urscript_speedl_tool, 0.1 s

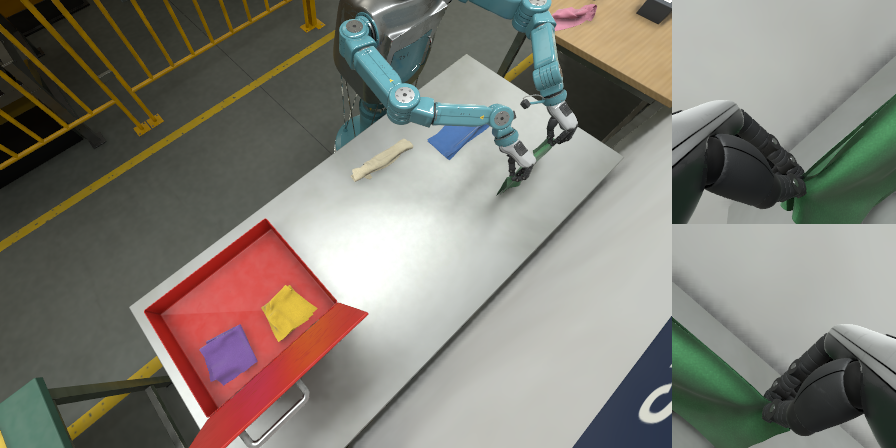R 554 916 547, 15 97 -18, 62 -24 -75, 0, tips 15 38 125, 22 50 125, 5 49 125. L 710 915 677, 15 97 -18, -62 24 75, 0, tips 16 -38 125, 22 -49 125, 6 -49 125. Base. Camera 1039, -4 92 39, 100 4 0

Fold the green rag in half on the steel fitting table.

speedl(in_tool([-0.003, 0.077, -0.033, -0.06, -0.01, 0.00]), a=5) # right
rq_move(255) # right
set_thumb([0.000, 0.000, 0.000]) # right
set_index([0.000, 0.000, 0.000]) # right
set_middle([0.000, 0.000, 0.000]) # right
speedl(in_tool([-0.002, -0.074, -0.037, 0.05, 0.00, 0.00]), a=5) # left
rq_move(255) # left
set_thumb([0.000, 0.000, 0.000]) # left
set_index([0.000, 0.000, 0.000]) # left
set_middle([0.000, 0.000, 0.000]) # left
set_base([0.000, 0.000, 0.00])
